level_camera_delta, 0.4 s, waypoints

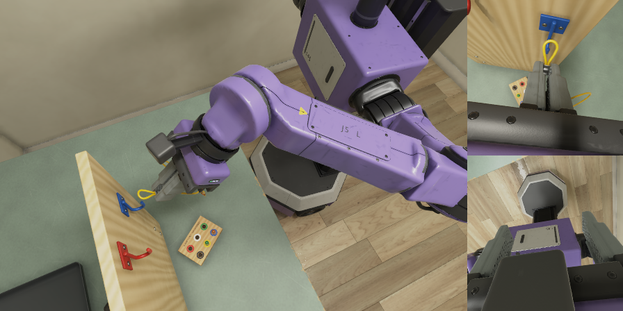R 26 289 610, 0 100 0, -27 0 96, 94. L -105 431 148, -61 74 -28, -41 0 91, 8. Base. Camera 756, 2 90 44, 100 -2 0

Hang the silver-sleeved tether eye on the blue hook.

L489525496500501501492 B500500500
